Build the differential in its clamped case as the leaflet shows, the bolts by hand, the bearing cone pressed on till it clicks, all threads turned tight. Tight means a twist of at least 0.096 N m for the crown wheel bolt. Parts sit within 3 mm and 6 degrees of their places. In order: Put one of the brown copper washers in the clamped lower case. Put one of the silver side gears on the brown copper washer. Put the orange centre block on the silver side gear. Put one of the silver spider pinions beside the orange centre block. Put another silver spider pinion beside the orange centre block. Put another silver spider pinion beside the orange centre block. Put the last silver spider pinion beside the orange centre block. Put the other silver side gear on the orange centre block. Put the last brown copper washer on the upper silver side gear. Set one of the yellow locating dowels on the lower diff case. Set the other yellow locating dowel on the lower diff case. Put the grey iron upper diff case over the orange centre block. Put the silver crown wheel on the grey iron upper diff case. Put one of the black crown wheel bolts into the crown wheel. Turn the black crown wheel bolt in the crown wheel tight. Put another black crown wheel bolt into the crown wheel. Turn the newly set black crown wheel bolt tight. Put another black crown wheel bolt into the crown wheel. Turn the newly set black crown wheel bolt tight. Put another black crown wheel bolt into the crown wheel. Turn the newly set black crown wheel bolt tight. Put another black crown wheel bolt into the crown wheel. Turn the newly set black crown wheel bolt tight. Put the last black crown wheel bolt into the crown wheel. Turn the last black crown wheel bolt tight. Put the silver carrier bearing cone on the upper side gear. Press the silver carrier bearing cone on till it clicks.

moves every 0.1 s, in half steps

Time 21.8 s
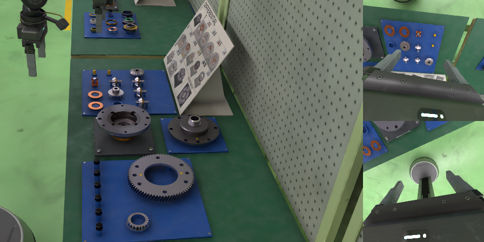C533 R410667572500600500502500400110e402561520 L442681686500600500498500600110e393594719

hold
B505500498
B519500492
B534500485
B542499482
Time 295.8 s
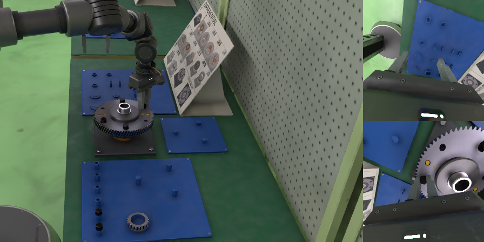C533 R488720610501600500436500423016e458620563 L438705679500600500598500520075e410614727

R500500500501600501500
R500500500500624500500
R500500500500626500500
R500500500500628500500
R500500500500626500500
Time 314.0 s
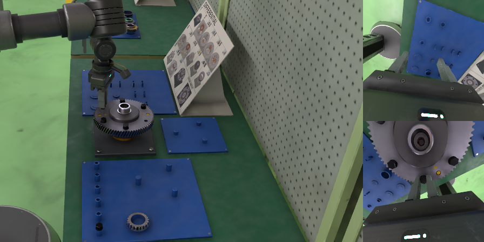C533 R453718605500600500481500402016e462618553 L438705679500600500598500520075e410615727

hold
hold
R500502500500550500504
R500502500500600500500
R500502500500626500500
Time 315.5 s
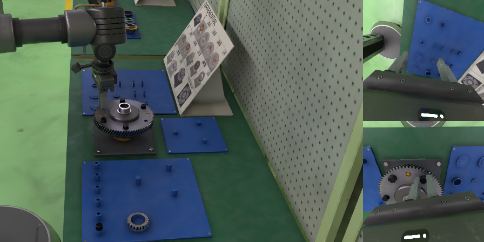C533 R453719605500600500474500597016e463623551 L438705679500600500598500520075e410615727

R501502499499628499500e500500503
R501502499499626499500
R501502499500628500500e499494501
R501502499500628500500
R501502499499628499500e500498503
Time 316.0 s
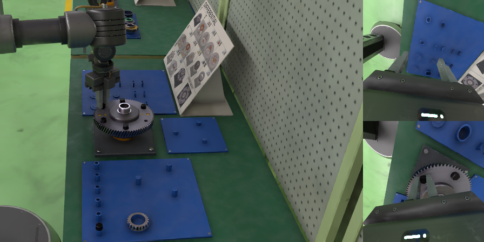C533 R453719605500600500576500565016e463624550 L438705679500600500598500520075e410615727

R501502499500628500500e500498500
R501502499500628500500e500500500
R501502499500628500500e500500500
R501502499500622500500
R501502499500604500500e500510500 Le500502500
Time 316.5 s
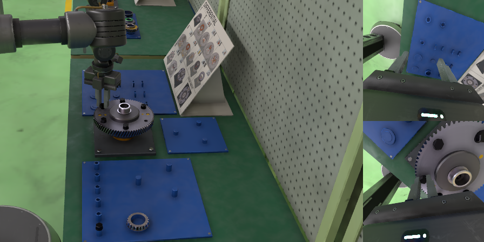C533 R453719605500600500593500462016e463624550 L438705679500600500598500520075e410615727

R501502499500578500500e497494505
R501502499500550500500
R501502499500526500511
hold
hold
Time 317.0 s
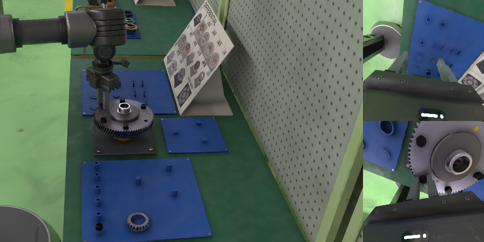C533 R454719605500600500576500435026e463624550 L438705679500600500598500520075e410615727

R500502500500500500500
R499500501500492500500
R497498500500450500500e498484504
R499498499500404500500
R500498500500378500500
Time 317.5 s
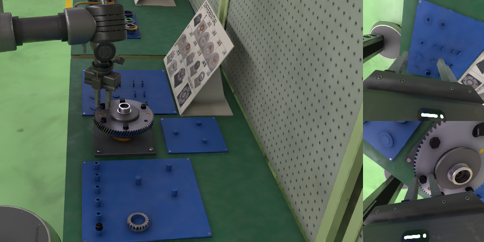C533 R453719605500600500596500473027e462622551 L438705679500600500598500520075e410615727

R500500500500374500500e492468515
R500500500500372500500
R500500500500374500500
R500498500500374500500
R499500499500372500500e491470516
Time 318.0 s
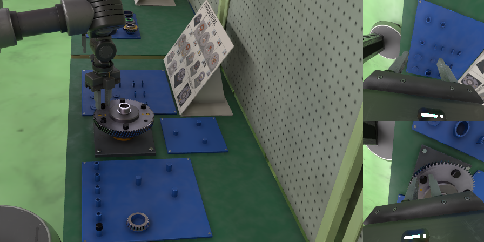C533 R453719605500600500566500575027e461615555 L438705679500600500598500520075e410615727

R500500500500372500500
R500500500500372500500e488468519
R500498500500372500500e494484508
R500498500500372500500
R500500500500374500500e500500500
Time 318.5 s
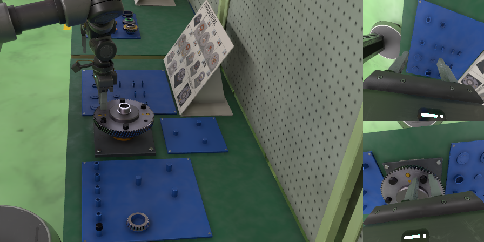C533 R453719605500600500460500592027e458609558 L438705679500600500598500520075e410615727

R500500500500374500500
R499500499500374500500e503504495
R500500500500374500500
R500500500501372501500e503504495
R500500500500372500500e500500500
